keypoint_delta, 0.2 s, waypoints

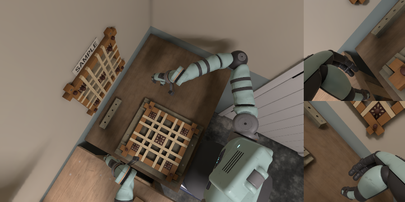R 41 980 392, 0 100 1, -88 0 47, 25, tips 13 21 105, 18 58 105, 4 58 106. L -179 982 -21, 0 100 -1, 88 0 -47, 40, tips 13 -13 105, 18 -66 105, 3 -66 105. Base. Camera 1091, 0 96 28, 100 0 0

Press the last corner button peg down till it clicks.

done
